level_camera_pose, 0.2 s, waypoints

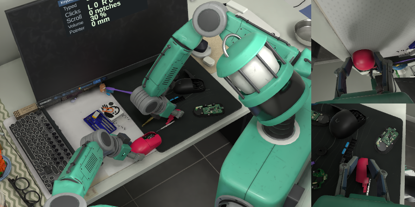R 64 1279 1050, 51 75 42, 64 0 -77, 29. L -84 1278 874, 48 77 42, -65 -1 76, 57. Base. Camera 2050, -1 76 65, 100 1 0
R516820513551575542564500423029 L479819469548577542435499576057 B500500500

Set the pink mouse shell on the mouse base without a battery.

R516820513551576541564500423023 L479819469548577542435499576044
